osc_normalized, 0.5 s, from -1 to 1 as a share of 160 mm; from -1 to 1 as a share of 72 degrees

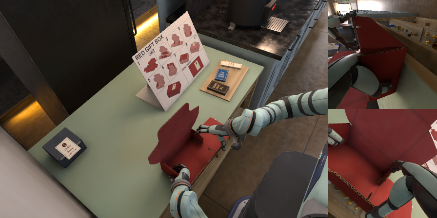R 401 -32 63, 0 17 -99, 100 -1 0, 81, tips 8 -6 102, 18 110 90, 4 109 92. L 464 147 30, 71 -1 -70, 1 100 0, 10, tips 13 -29 103, 17 -52 104, 4 -52 105. Base. Camera 237 406 853, 42 -47 -78, -80 -60 -7

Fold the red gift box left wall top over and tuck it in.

[-0.002, 0.001, 0.000, 0.000, 0.000, 0.000, -1.00, 0.000, 0.000, 0.000, 0.000, 0.000, 0.000, 0.000, 0.000, 0.000, -0.003, -0.002, 0.004, 0.000, 0.000, 0.000, 1.00, 0.006, -0.041, -0.024, 0.000, 0.030, -0.011, -0.003, 0.021, -0.007, 0.000, 0.000, 0.000]
